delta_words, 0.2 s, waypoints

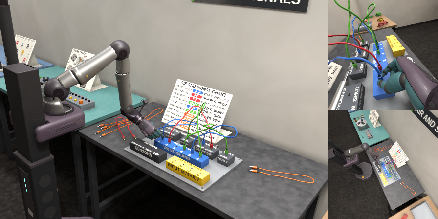R 3 841 1570, 66 69 28, 39 0 -92, 1, tips 17 37 124, 16 59 125, 7 45 63, -10 43 56, -22 42 51. Base. Camera 1726, 1 40 92, 100 -2 0

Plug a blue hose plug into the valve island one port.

R left 3 down 8 away 2 tipaway 0 close 1t502531485i506469484m500500500r500500500l501500501 B500500500
